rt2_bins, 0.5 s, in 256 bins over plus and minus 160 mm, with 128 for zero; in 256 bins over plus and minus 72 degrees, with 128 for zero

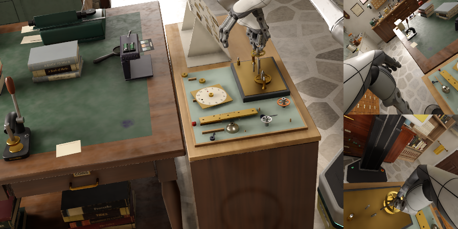R 522 -140 167, 0 1 -100, -77 64 1, 1, tips 16 38 134, 17 61 135, 7 49 68, -11 46 60. L 633 237 435, 0 0 -100, -100 0 0, 104, tips 9 10 133, 25 -112 135, 6 -113 135, -11 -113 131. Base. Camera 861 1533 1172, 1 -80 -60, -99 8 -13

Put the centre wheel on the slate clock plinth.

0 128 129 117 127 129 128 255 128 128 128 128 128 128 128 128 128 128 128 128 128 128 128 128 128 128 0 128 128 128 128 128 128 128 128 128 128 128 128 128 128 128
